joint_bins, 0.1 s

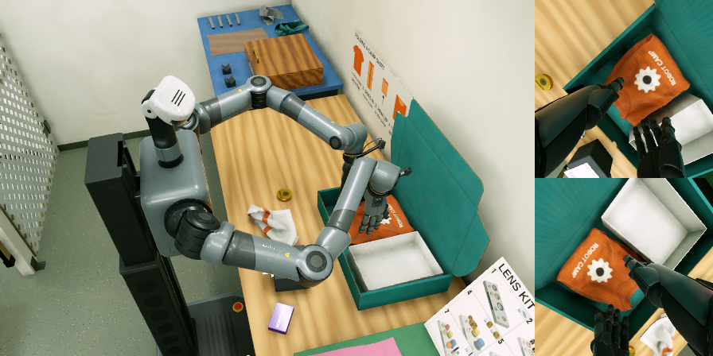R joints 62 36 -47 83 82 -91 144, 631 -19 146, -3 81 -58, -7 -58 -81, 27, tips 58 103 74, 33 140 100, 6 152 102, -22 144 97. L joints 84 45 -80 88 109 -67 146, 608 -26 153, -5 -85 -52, 6 -52 85, 26, tips 58 -104 74, 33 -140 100, 6 -153 101, -22 -144 97. Torso joints 633. Base. Camera 150 -934 1214, 12 72 -69, 97 -22 -6

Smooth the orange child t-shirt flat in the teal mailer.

126 126 126 126 126 131 127 71 128 128 128 128 128 128 128 128 128 128 128 128 125 126 127 127 126 131 127 70 128 128 128 128 128 128 128 128 128 128 128 128 128 128 128 128
